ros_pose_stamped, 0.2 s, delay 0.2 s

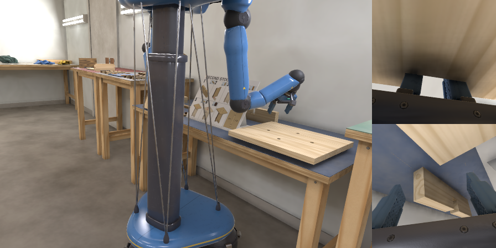R 440 -330 809, 34 39 -86, -75 66 0, 94. L 448 404 1078, 95 -26 -16, 26 96 0, 31. Base. Camera -1008 -762 1089, 78 57 -26, 60 -80 4
right_pose: {position: {x: 0.4401, y: -0.3303, z: 0.8087}, orientation: {x: -0.398, y: 0.878, z: 0.111, w: 0.242}}
right_gripper: {position: 0.0940}
left_pose: {position: {x: 0.4485, y: 0.4035, z: 1.0781}, orientation: {x: 0.101, y: 0.755, z: -0.086, w: 0.642}}
left_gripper: {position: 0.0308}
base: {forward: 0.0000, left: 0.0000, turn_left: 0.000}

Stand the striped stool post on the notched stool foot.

right_pose: {position: {x: 0.4396, y: -0.3302, z: 0.8088}, orientation: {x: -0.398, y: 0.878, z: 0.110, w: 0.242}}
left_pose: {position: {x: 0.3716, y: 0.4249, z: 1.1037}, orientation: {x: 0.090, y: 0.691, z: -0.094, w: 0.711}}
left_gripper: {position: 0.0454}
base: {forward: 0.0002, left: 0.0000, turn_left: 0.000}
